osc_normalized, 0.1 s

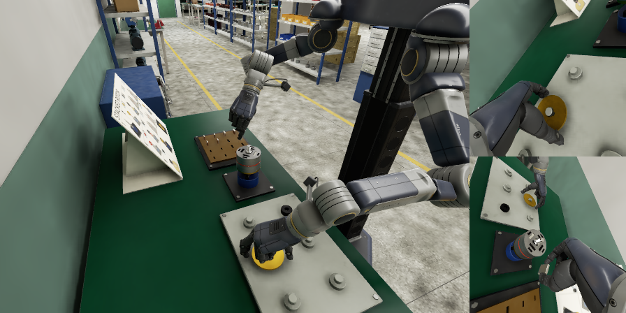R 474 -50 159, 19 -14 -97, 59 81 0, 10, tips 15 28 124, 15 63 125, 7 44 65, -10 42 58, -22 41 53. L 548 310 21, -1 0 -100, -88 48 1, 92, tips 15 6 125, 24 -100 126, 6 -100 125, -10 -40 66, -21 -39 60. Base. Camera 745 612 564, -28 -77 -58, -94 35 -1

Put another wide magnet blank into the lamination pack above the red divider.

[0.036, 0.110, 0.001, -0.007, 0.007, -0.072, 1.00, 0.007, 0.009, -0.001, 0.005, -0.010, 0.000, 0.000, 0.000, 0.000, 0.000, 0.000, 0.000, 0.000, 0.000, 0.000, 0.000, 0.000, 0.000, 0.000, 0.000, 0.000, -0.91, 0.000, 0.000, 0.000, 0.000, 0.000, 0.000, 0.000, 0.000, 0.000, 0.000, 0.000, 0.000, 0.000, 0.000, 0.000, 0.000, 0.000, 0.000]
